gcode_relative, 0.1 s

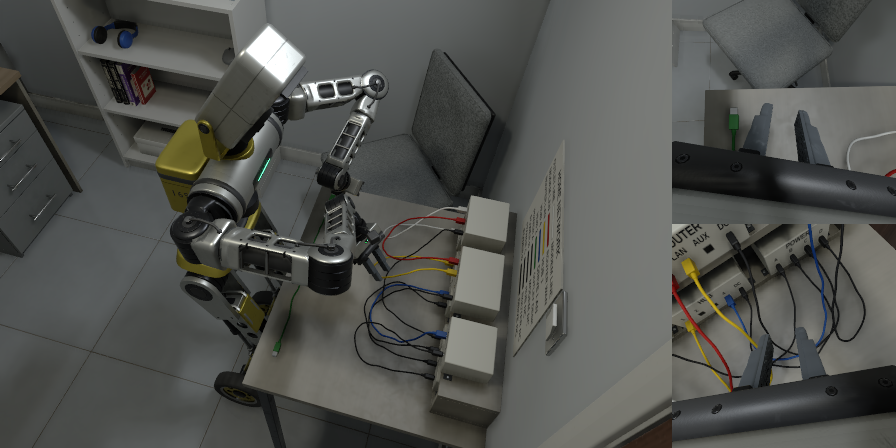R 424 -36 167, 61 -22 -76, -35 -94 -1, 27. L 264 285 112, 16 62 -76, 97 -25 0, 27. Base. Camera 493 -754 1285, -16 59 -79, 96 28 1

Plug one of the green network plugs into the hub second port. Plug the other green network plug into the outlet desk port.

T1 G91 G1 X-12.6 Y-12.0 Z-4.8 A0.0 B0.0 C-3.6 S26.7
T2 G91 G1 X-14.5 Y-0.7 Z-11.0 A-0.3 B0.2 C3.1 S26.7
